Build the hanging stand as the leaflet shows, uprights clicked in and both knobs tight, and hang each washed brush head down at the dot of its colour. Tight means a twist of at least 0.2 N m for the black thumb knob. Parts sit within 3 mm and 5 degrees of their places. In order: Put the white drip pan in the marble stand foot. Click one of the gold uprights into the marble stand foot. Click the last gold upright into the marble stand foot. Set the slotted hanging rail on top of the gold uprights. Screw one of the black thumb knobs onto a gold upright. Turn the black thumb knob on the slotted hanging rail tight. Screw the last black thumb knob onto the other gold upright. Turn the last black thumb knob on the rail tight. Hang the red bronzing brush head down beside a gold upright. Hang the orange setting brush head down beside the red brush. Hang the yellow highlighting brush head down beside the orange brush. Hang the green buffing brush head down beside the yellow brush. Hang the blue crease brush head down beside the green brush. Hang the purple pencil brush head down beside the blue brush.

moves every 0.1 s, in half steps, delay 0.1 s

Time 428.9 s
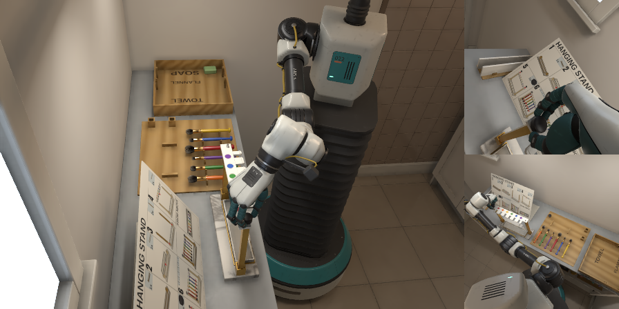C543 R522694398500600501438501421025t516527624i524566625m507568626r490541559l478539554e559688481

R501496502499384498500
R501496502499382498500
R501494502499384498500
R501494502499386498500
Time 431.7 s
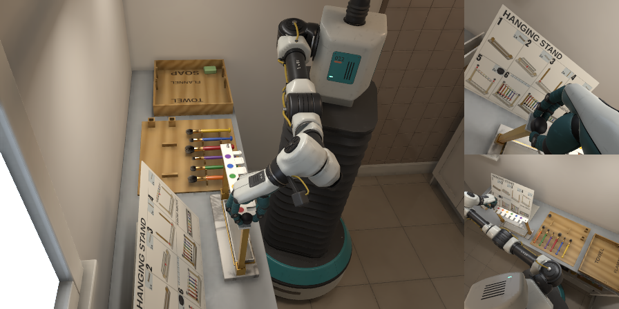C543 R522694398500600500401500489024t516527624i525565626m507567626r490540558l478540553e562672476

R503496503500456500500
R503498503500450500500
R503498503500426500500t500501500
R503498503500404500500
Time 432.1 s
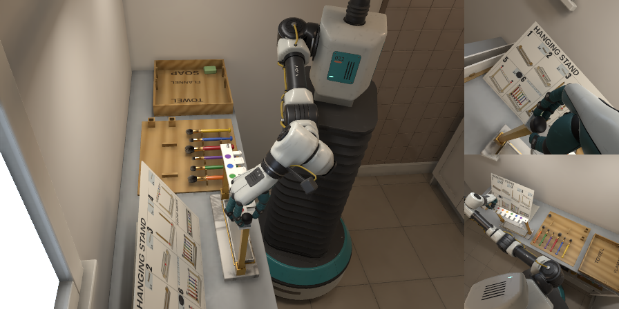C543 R522694398500600501414501448026t515526624i525566626m506568626r490540559l478540553e562683479

R501496502500390500500
R501496502499386498500
R501496502499384498500i499502500r500500502l501500501
R501496502500382500500l501500502
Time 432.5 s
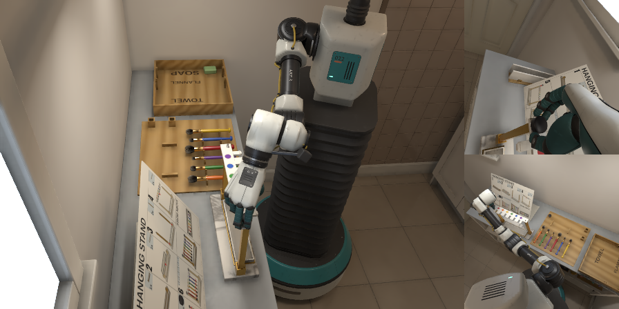C543 R522694398500600501482501402026t515527624i525566626m506568626r490540559l479540553e551689482

R501494502499384498500
R503494503500400497500t500504501i500494500m500494500r500500506l500500505
R503494503500480497500t500499501i500494500
R503496503499568498500t500499500i500494500m500494500
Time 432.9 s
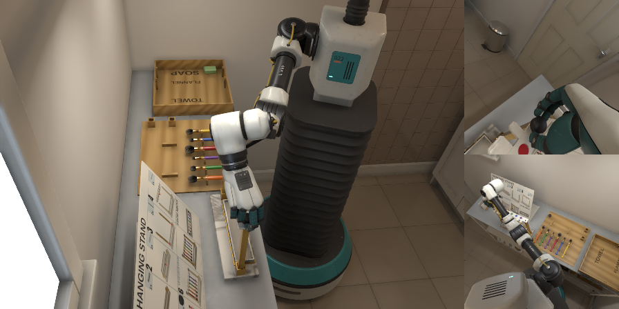C543 R522694398500600501538501408023t515527625i524565626m506565626r490540565l479539558e541683482

R505498503500610500500t500505499i499498499m500498499
R503498503501616502500t501512497i499497499m500497498r500500498l500500499
R503498503501618502500t502517495i499495498m499493496r500500497l500500497
R501496502501616502500i499493498m499491496l501500497
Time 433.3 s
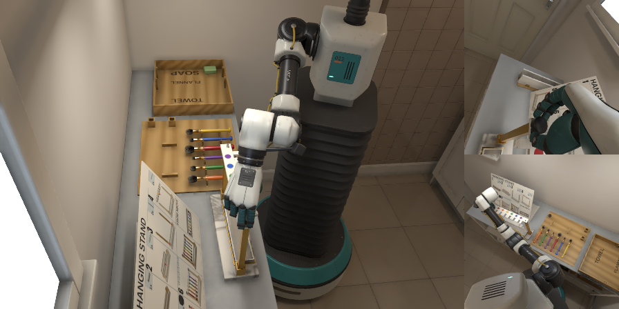C543 R522694398501600500456501410021t515529624i524564626m506566626r490540564l479539558e555689482

R501496502501614502500t502514496r500500497
R501496502503608503500r500500497l501501498
R503494503503586503500l500500498
R503494503500560503500r500500497l500500498
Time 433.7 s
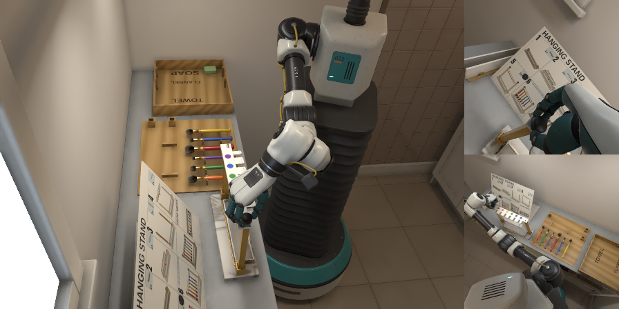C543 R522694398501600501406501466020t515529624i525564626m506565625r490540561l479540555e562679478

R503496503500546503500t501512497m500493497l500500498
R503496503500542500500t500510498i498495498m500494498r500501497l500501498
R504496502500542500500l500501498
R503496503500526500500t500506499i499497499m500497499r500500499l500500499
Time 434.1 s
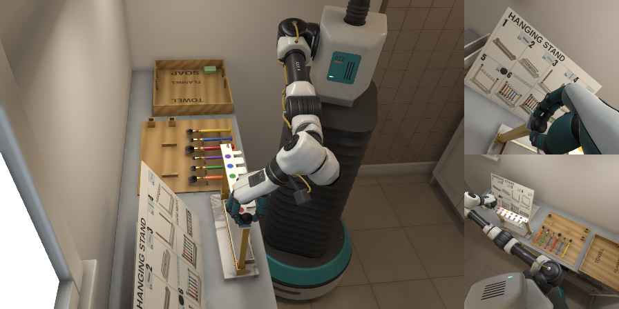C543 R522694398500600500400500499021t515529624i524564625m506565626r490541558l479541552e562667475

R503494503500494500500t500501500i501500501m500499500r500499501l500499501
R503496503500468500500t500498500i501502501m500502500
R504496505500458500500t500498500i500503500m500503500
R504496505500456500500r500500501
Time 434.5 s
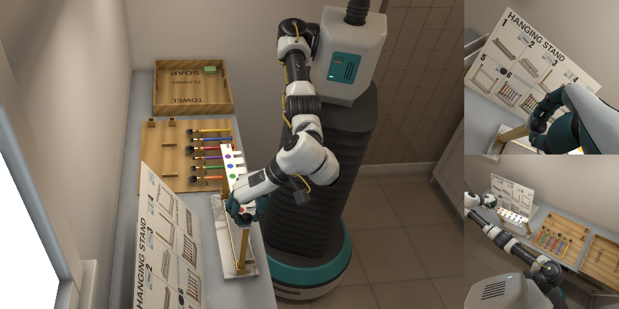C543 R522694398500600500401500483025t515527625i525566626m506567626r491540559l478540553e562674476

R503498503500454500500
R501498502500434500500
R501498502500410500500i500501500r500500501l500500501
R503496503500394500500r500500502l500500502
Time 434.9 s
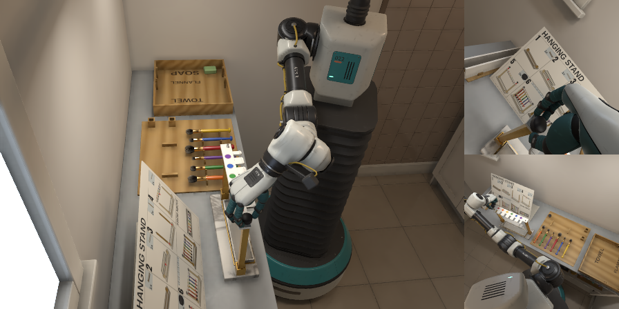C543 R522694398501600501422501438027t515526625i524567626m506568626r491540560l478540554e561685480

R500496503500386500500
R501496502499384498500r500500502l500500502
R501496502499382498500r500500502
R501494502499382498500i500499500l500500502
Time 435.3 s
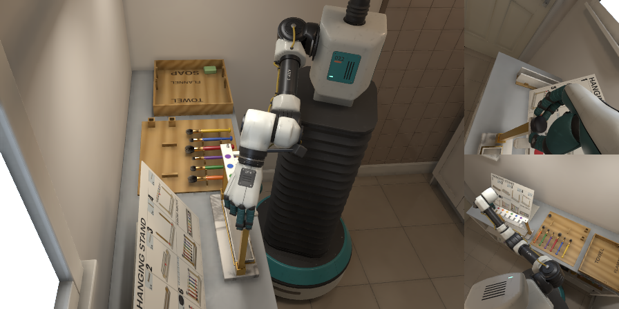C543 R522694398500600501497501400027t515526625i524568626m506568626r491540562l478540556e548689482

R501494502500386497500t500503500i500496500m500496500r499501504l501499504
R503494503500452497500t500506500i500494500m500494500
R505496503499546498500i500494500m500494500
R508498504500602500500t500502499i499497499m500498499
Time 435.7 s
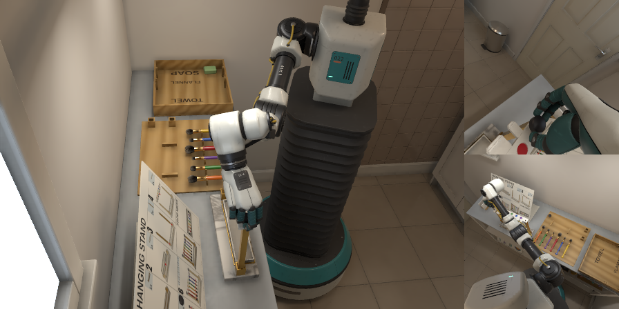C543 R522694398500600500527500404022t514528625i525565626m506564626r490540566l479539560e543685482

R505498503500616500500t502508498i499496499m500497498r500500499l500500499
R504498502500620500500t504513496i498494498m500494497r500500497l500500497
R501498502501620502500t503516496i499492498m500491497l501500497
R503498500501614502500t503515496m500491497r500500497
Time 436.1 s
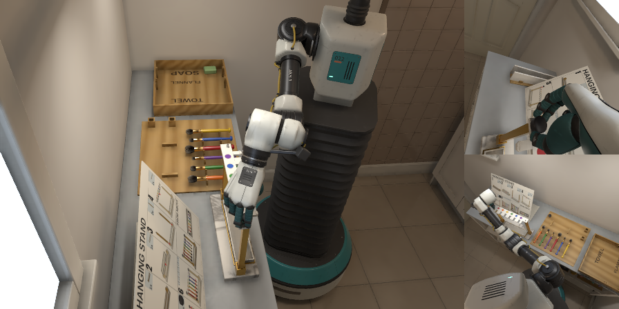C543 R522694399501600500443501418020t515529624i524564626m506565626r490540564l479539558e558689481

R503496500503610503500r500500497l501501497
R501496502503596503500
R503496503501570502500i498493498r500500497l500500498
R503496503501550502500r500501497l500500498
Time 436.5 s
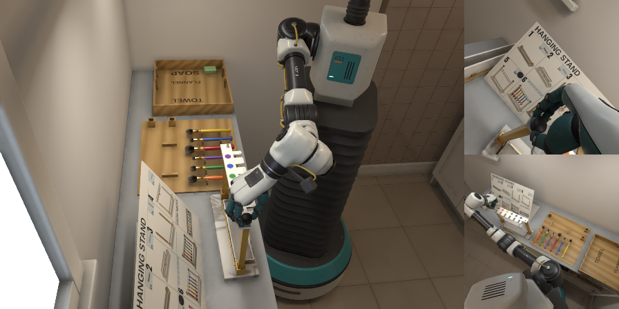C543 R522694398501600500404501472020t515529624i525564626m506564626r490540561l479540555e562678477

R503496503501544502500
R504496502500542500500r500501497l500501498
R504496502500534500500t502510498i499495499m500494498r500500499
R503496503500504500500t501503499i500498499m500498499r500500501l500500501
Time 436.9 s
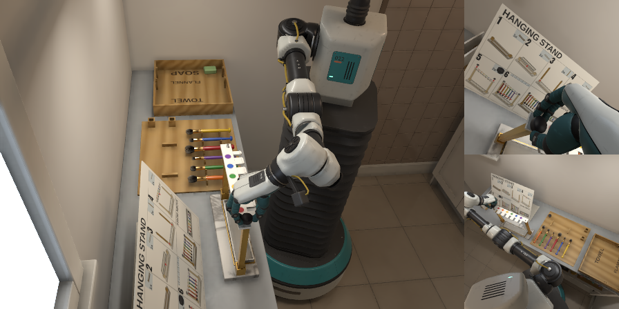C543 R522694398500600500400500502020t515529624i524564626m506564626r490541557l478540552e562665475

R503496503500474500500t500499500i500501500m500501500
R503496503500460500500t500497500i500503500m500503500r500500501
R503496503500456500500t499497500i500503500m500503500
R503496503500456500500
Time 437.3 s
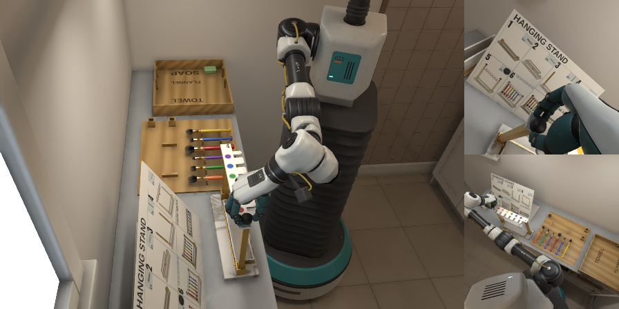C543 R522694398501600501403501477026t515526625i524567626m506567626r490541559l478540554e562676477

R503498503500440500500t500499500m500501500
R503498503500416500500t500501500i499501500r500500502l500500502
R501498502500398500500l500500503
R500496503497388500500
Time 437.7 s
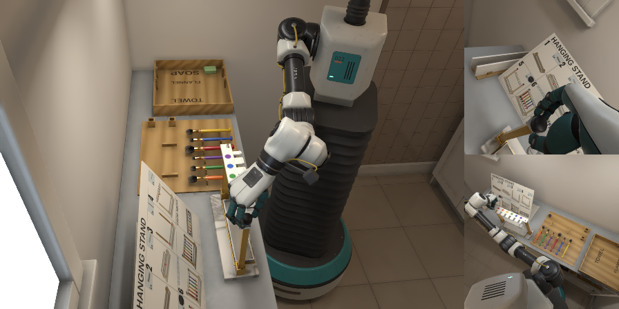C543 R522694398501600501432501427027t515526625i524568626m506568626r490541561l478540555e559687480

R501496502499384498500r500500502
R501496502500384500500i500499500l500500502
R501494502499382498500r500500502
R503494503499382498500r500500502
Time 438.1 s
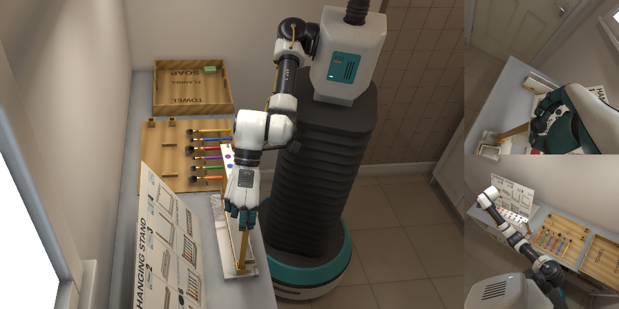C543 R522694398500600501513501401027t515526625i524568626m506568626r490541563l478540558e545687482

R503494503499406498500r500500502l501500501
R503494503500450497500r500500502
Rr500500502
Rl500499501
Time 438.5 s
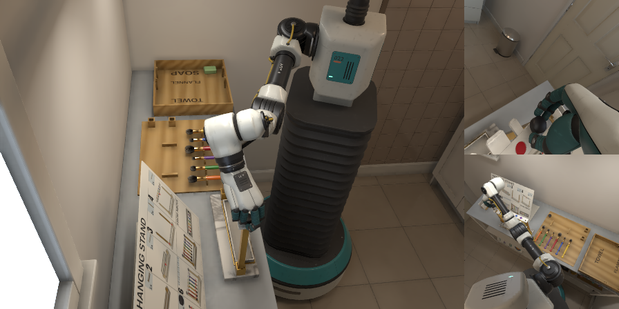C543 R522694398500600501554500416027t515526625i524567626m506568626r490541565l479540559e538679481

hold
hold
R501498502500550500500t500506500i500494500m500494500
R503498500500598500500
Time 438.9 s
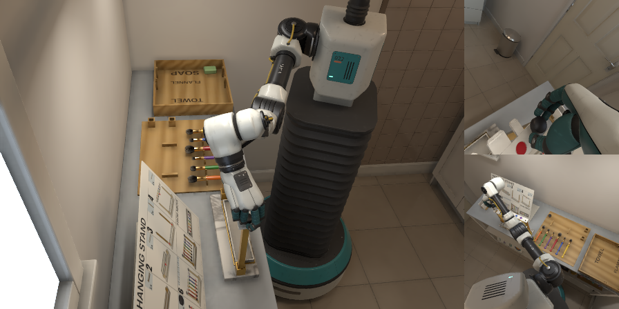C543 R521694398500600501540501409025t515527625i524567626m506567626r490541566l478539560e540682482

R507498502498614501500i500499499m500494499
R504498502500618503500t501505499i499496499m500498499
R504498502501618502500t502510497i499494498m500495497r500500498l501501498
R504498502501618502500t503515496i499491498m500493497r500500497
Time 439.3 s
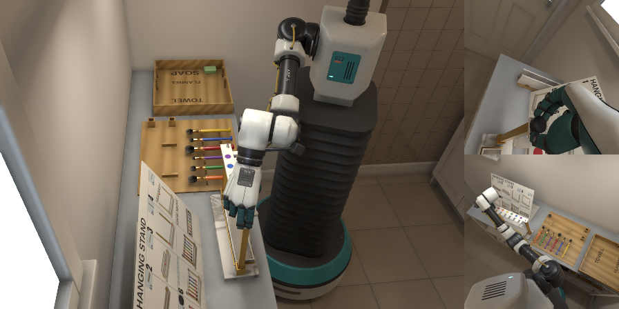C543 R522694399501600500457501410021t514528625i524565626m506565626r490541566l479539559e555689482

R503498500501614502500t503516495i499491497m500492496l501501497
R503496500501608502500m500492497r500500497
R504496502501586504500r500500497l500500498
R504496502501560504500i498492498m499493498r500500497l500500498
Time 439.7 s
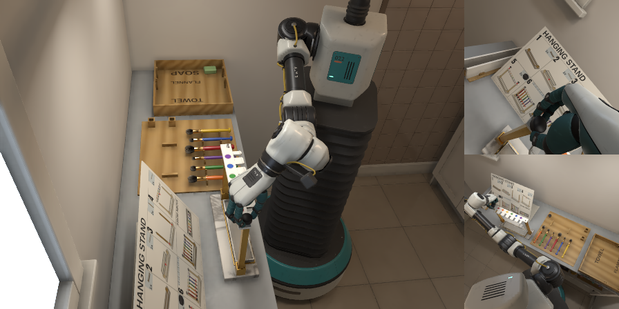C543 R522694398501600500406501465020t514529624i525564625m507564625r490541562l479540556e562680478

R504496502501546502500
R503496500500544500500r500500497l500501498
R503496500500542500500
R504496502500528500500t502509498i499495499m500496499r500500499l500500499
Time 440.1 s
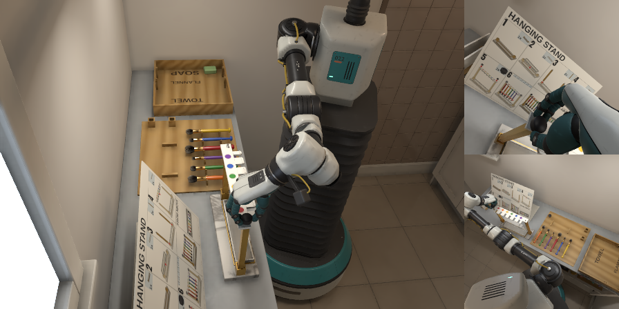C543 R522694398500600500400500499020t514529624i524564626m506564626r490541559l479541554e562667475

R503496503500496500500t500502500i500499500m500499500r500500501l500499501
R503496503500468500500t500498500i500502500m500502500
R503496503500458500500t500497500i500503500m500503500r500500501
R503496503498458501500
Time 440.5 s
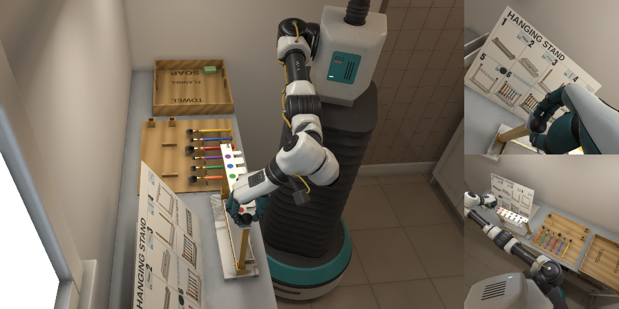C543 R522694398501600500401501484024t515527625i524566626m506566626r490540560l478540554e562673476

R503496503498456501500
R503498503500436500500r500500502l500500502
R503498503502412499500r500501503l501499502
R501498502500396500500r500500504l501499503
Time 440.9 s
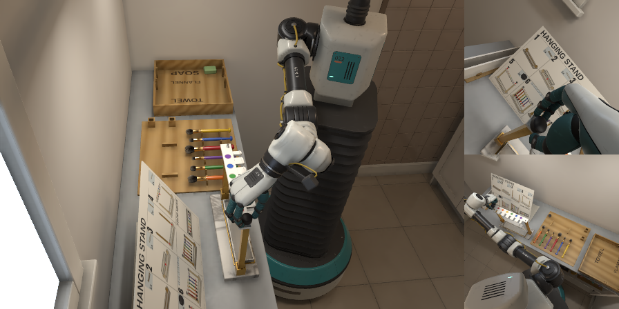C543 R522694398501600501421501439027t514526625i524568626m506567626r491541561l478539556e561685480

R500496503498386501500r499500503
R501496502500384500500m501500499l500500502
R501496502499384498500r500500502
R501494502499382498500l500500501
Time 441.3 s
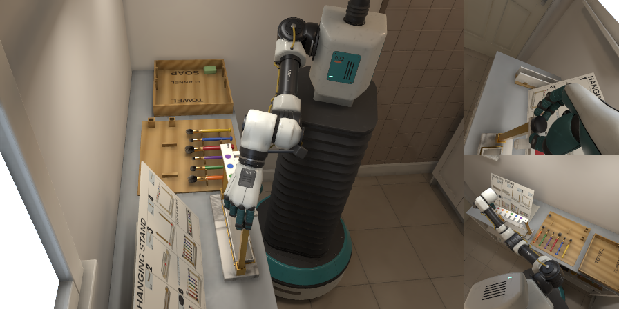C543 R522694398500600501494501400027t514526625i524568626m506567625r490540565l479539559e549689482

R503494503499384498500t501502500i500497500m500499500l500500501
R503494503500444497500t501506500i500493499m500495500
R503496503500538497500i500493499
R507498502500598500500t500501500i499498499m500495500
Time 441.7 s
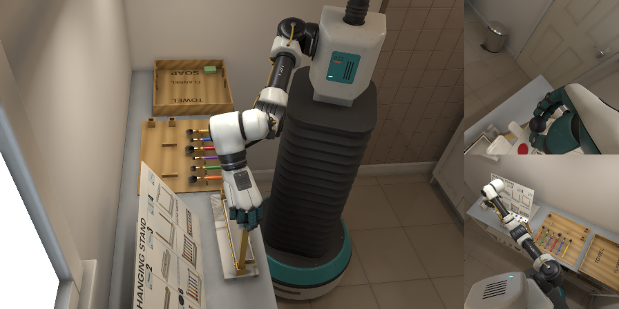C543 R521694398500600500529500404022t514527625i525565626m507565626r490540566l478539559e542685482

R505498503500616500500t501506498i499497499m500499499
R504498502500618500500t503512497i498495499m499497498r500500498l500501498
R501498502501618502500t503516495i499492498m499493496r500500497l501500497
R501496502503616500500l501501497
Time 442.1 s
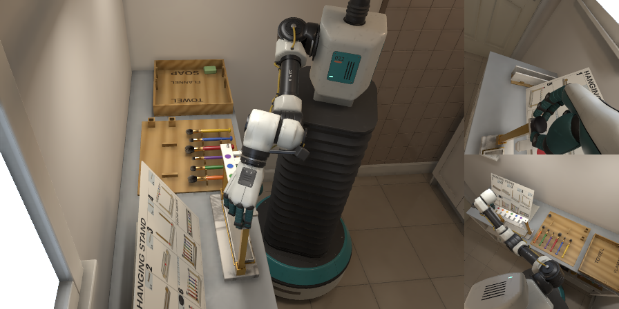C543 R522694398501600500445500416020t514529624i524564626m506565625r490541564l479539558e557689481

R503496500501612502500r500500497l501501497
R503496500503596503500m500493498r500500497
R503494503503572503500l500500498
R503494503500552503500r500500497l500500498
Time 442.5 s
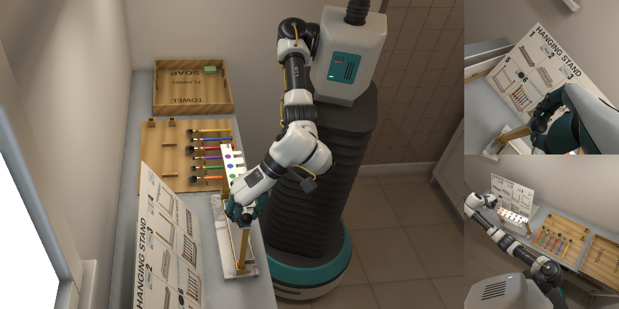C543 R522694398501600500404501471020t514529624i524563625m506565625r490540561l479540555e562678477

R503496503500544503500t503512497i498494498m500494498l500500498
R504496502500542500500t503510498i499495499m500495499r500501497l500501498
R504496502502536499500t502508499i499496499m500496499
R503496503500508500500t500503500i500498500m500499500r500500501l500500501
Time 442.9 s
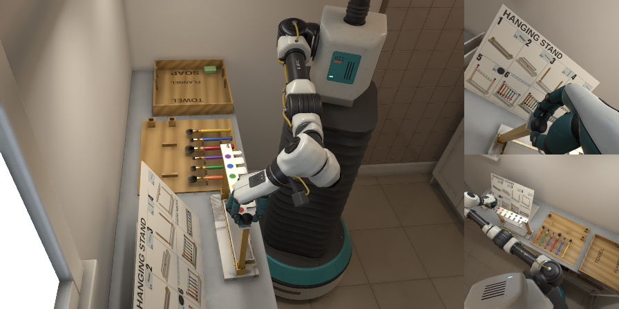C543 R522694398500600500400500502021t514529624i524564626m506565626r491541557l479541552e562665475

R503496503500476500500t500499500i500501500m500501500
R503496503500460500500t500498500i500503500m500503500
R503496503500456500500t500498499
R503496503500458500500
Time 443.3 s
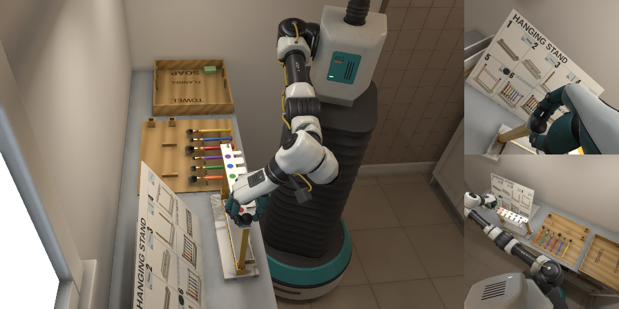C543 R522694398500600500402500478026t515526625i524566626m506567626r491541559l479540554e562676477

R503498503500444500500
R503498503500418500500i500501500r500500502l500500502
R501498502500398500500r500498503l501498503
R500496503500390500500r500498503l501498503
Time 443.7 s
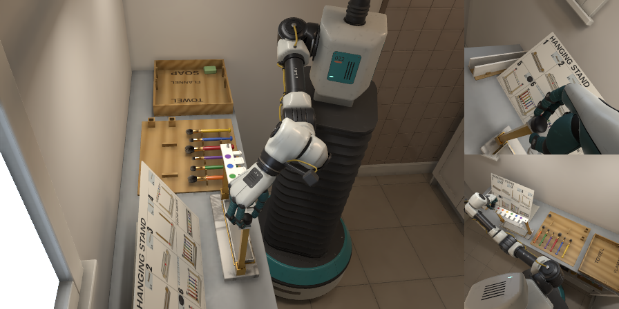C543 R522694398500600501430501428027t515526624i524567626m506568626r491540561l479540555e560687480

R500496503499386498500r500500502l500499503
R501496502499382498500r500500502l500500502
R503496500499382498500
R503494503499382498500r500500502l500500501
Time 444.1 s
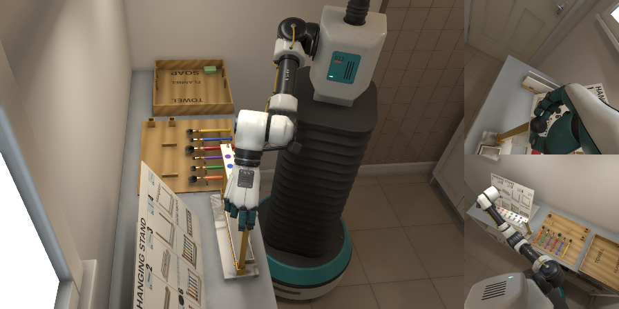C543 R522695398500600501510501401027t515526624i524568626m506568626r491539564l479539558e546687482

R503494503499420498500t500503501i499494500m500494500r499501502l500500502
R503494503499510498500
R505498503502584499500t500504500i500493499m500494499
R505498503500614500500t501502499i500497499m500498499
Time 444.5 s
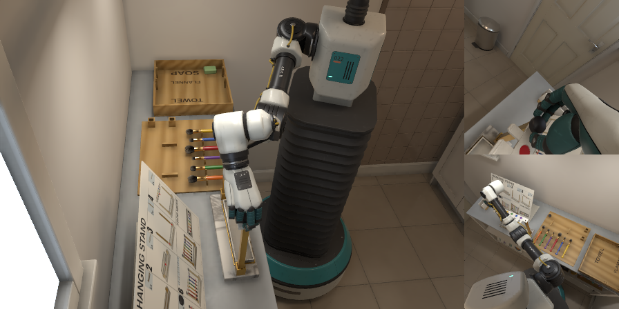C543 R522694398500600500514500401022t514527625i524564626m506564626r490540566l479539560e545687482

R503498503500618500500t503508498i499495498m500496498r500500499l500501499
R503498503501618502500t504514496i498493498m500493497r500500497l501500497
R504498502501618502500t504516496i498491498m500492497l501500497
R506496500501614502500t503515496r500500497l501500497
